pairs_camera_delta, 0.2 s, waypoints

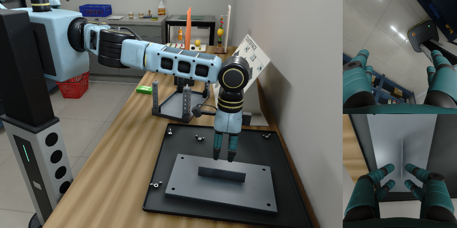R 140 101 682, -1 88 48, 22 -47 85, 20, tips 19 -18 131, 19 18 131, -19 18 131, -19 -18 131. L -584 -464 1302, 0 87 49, 53 42 -74, 112, tips 19 66 131, 19 -66 131, -19 -66 131, -19 66 131. Base. Camera 1404, 0 -87 -49

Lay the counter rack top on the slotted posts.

R: position x=+1 y=+16 z=+12 rotation rx=+0.3 ry=+0.1 rz=-0.2 grip=+1 thumb thumb_x=+0 thumb_y=+0 thumb_z=+0 index index_x=+0 index_y=+0 index_z=+0 middle middle_x=+0 middle_y=+0 middle_z=+0 ring ring_x=+0 ring_y=+0 ring_z=+0 | L: position x=+0 y=+0 z=+0 rotation rx=-0.1 ry=+0.0 rz=-0.1 | base forward=+0 left=+0 turn_left=+0.0
